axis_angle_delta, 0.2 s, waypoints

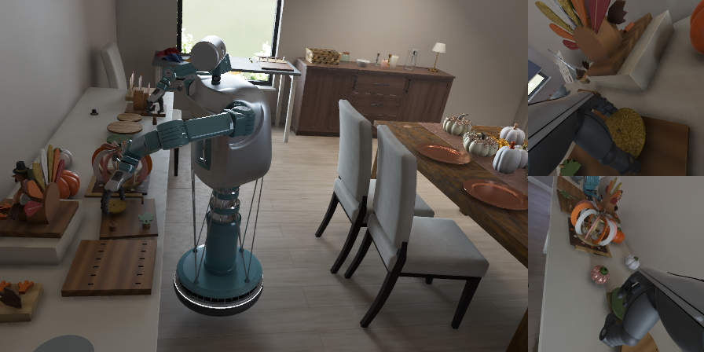R 198 -481 172, 0 0 -100, 93 37 0, 20, tips 17 22 106, 17 71 108, 6 44 74. L 544 135 41, 1 2 -100, -77 -64 -2, 85, tips 15 3 124, 24 -96 126, 7 -97 126. Base. Camera 829 1598 907, -49 -76 -43, -86 50 11

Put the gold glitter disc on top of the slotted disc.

right position: 0.1 0.0 0.0; rotation: -0.36 -0.03 0.93 0.5; gripper: 2.1; thumb: 0.0 -0.1 0.0; index: 0.0 0.0 0.0; middle: 0.0 0.0 0.0
left position: 0.0 0.1 2.5; rotation: -0.82 -0.51 -0.26 0.9; gripper: 7.0; thumb: 0.0 -1.2 0.1; index: 0.0 0.4 0.1; middle: 0.0 0.6 0.0
base: 0.0 0.0 0.0
